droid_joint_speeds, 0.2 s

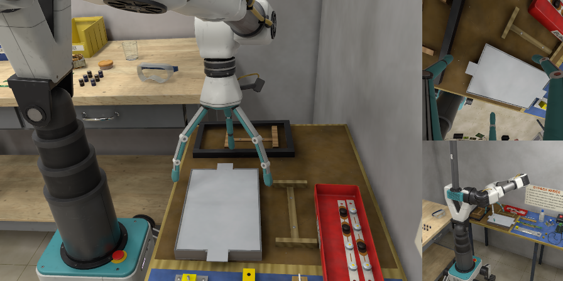R joints 105 35 -120 114 -94 72 -7, 418 -124 761, 0 -14 -99, -8 -99 14, 175, tips 0 -107 193, 92 53 194, -92 53 193. Torso joints 281. Camera 483 -774 1234, -12 84 -52, 99 9 -7

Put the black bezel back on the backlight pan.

[-0.13, -0.38, 0.13, -0.38, 0.19, -0.05, 1.17, 0.00, 0.000, 0.000, 0.000, 0.000, 0.000, 0.000, 0.000, 0.000, 0.000, 0.009]
